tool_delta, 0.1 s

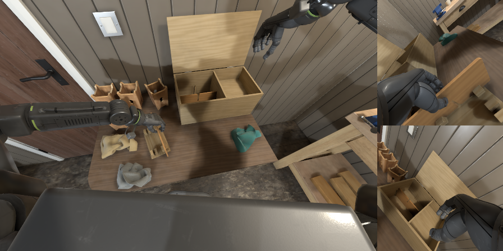R 230 210 409, 0 100 0, -35 0 94, 30, tips 13 18 104, 17 61 105, 4 61 105, -11 61 102, -23 63 92. L -145 518 301, 0 100 1, -91 0 -42, 12, tips 13 -29 104, 20 -55 105, 5 -51 105, -8 -33 54, -18 -33 49. Base. Head 3 57. Camera 611, 0 84 54, 100 0 0

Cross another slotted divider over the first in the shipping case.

R500500500500500500499t500500500m500500500r500500500l499500500 L500500500500500500506t500504501i500501500m500497500r500500502l499500501 B500500500
